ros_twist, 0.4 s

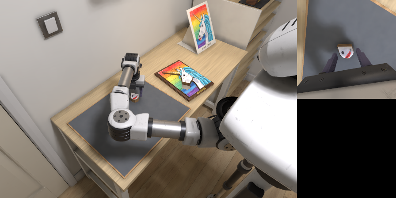R 749 -44 51, 0 0 -100, -80 -61 0, 58. Base. Camera 188 458 842, 45 -49 -74, -74 -67 0

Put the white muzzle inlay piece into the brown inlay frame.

twist: {linear: {x: 0.000, y: 0.000, z: -0.027}, angular: {x: -0.01, y: -0.01, z: 0.00}}
gripper: {position: 0.058}
cmd_vel: {linear: {x: 0.000, y: 0.000}, angular: {z: 0.000}}
